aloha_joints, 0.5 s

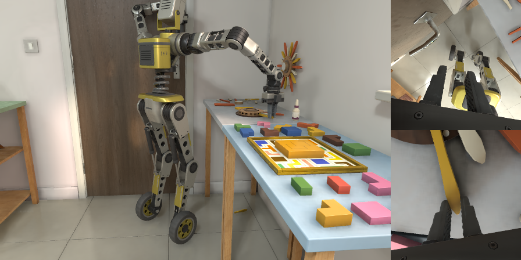R joints 68 102 -105 90 -84 54 -86, 228 -596 852, 0 0 -100, 95 -32 0, 16. L joints -13 139 50 103 -36 100 -134, 320 210 1300, 0 0 -100, 0 -100 0, 28. Torso joints 465. Base. Camera -1053 -1295 1145, 69 68 -26, 70 -71 0
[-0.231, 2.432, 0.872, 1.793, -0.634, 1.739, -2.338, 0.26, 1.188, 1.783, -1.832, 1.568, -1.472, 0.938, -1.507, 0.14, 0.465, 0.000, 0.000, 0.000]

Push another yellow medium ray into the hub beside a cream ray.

[-0.232, 2.429, 0.871, 1.793, -0.635, 1.740, -2.340, 0.26, 1.178, 1.779, -1.811, 1.637, -1.514, 0.939, -1.427, 0.08, 0.465, 0.000, 0.000, 0.000]
